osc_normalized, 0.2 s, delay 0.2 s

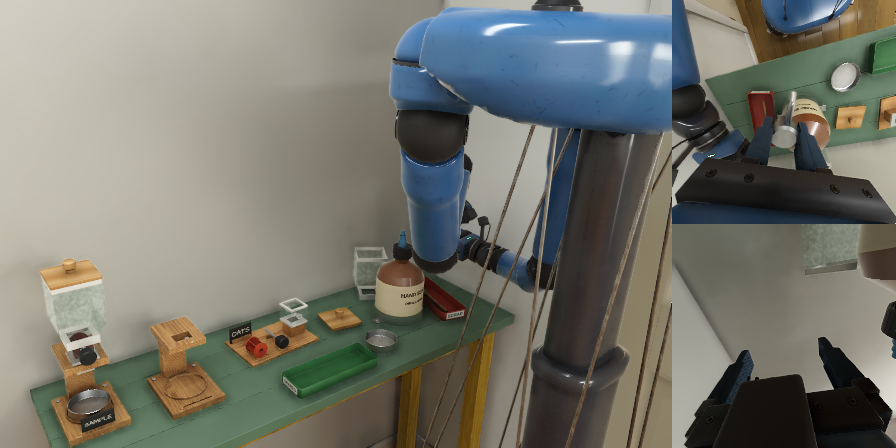R 553 -355 219, 97 19 13, -19 98 0, 94. L 401 -219 261, 12 -6 -99, 44 90 0, 32. Base. Camera -544 894 841, 74 -58 -35, -61 -79 3

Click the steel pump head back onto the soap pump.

[0.000, 0.000, 0.000, 0.000, 0.000, 0.000, -0.99, 0.231, 0.046, 0.057, -0.003, 0.005, 0.196, 0.61, 0.000, 0.000, 0.000]
